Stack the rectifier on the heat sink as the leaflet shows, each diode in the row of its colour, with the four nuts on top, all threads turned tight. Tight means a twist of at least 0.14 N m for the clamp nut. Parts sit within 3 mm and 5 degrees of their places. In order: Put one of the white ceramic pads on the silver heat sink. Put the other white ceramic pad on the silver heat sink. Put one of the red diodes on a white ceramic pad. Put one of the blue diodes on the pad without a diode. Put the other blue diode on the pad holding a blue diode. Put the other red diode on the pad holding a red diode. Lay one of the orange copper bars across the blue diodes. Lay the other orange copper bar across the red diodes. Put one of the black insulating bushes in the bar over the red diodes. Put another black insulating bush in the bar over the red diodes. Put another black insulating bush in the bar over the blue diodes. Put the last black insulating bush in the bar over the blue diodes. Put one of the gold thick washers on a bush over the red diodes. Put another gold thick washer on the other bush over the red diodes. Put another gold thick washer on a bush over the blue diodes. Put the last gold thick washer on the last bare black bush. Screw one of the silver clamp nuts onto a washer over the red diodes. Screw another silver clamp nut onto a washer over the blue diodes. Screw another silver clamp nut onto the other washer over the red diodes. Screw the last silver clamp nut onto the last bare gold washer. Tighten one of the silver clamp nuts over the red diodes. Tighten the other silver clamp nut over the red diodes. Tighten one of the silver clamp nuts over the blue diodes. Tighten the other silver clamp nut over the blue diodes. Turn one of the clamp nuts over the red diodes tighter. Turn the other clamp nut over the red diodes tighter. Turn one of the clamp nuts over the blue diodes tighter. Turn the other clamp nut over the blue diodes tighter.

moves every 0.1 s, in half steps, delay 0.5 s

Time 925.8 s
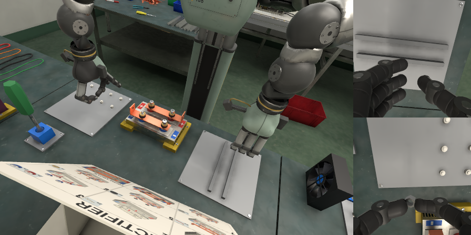C546 R449603360500600500539500592008t500485629i523587640m500510630r477592638e435499426 L563600324500600501540499592013t500516645i523485646m500485647r477485647e629504350

R548512495499468498500
R518520501
R503514503
R499504503
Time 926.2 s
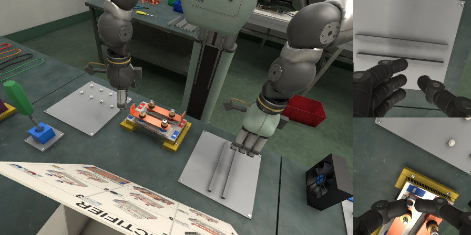C546 R476603357500600500483500599008t500485629i523587640m500510630r477592638e446496417 L563600324500600501540500592013t500516645i523485646m500485647r477485647e629504350

hold
hold
R499498503497500499500
R499498503495500498500
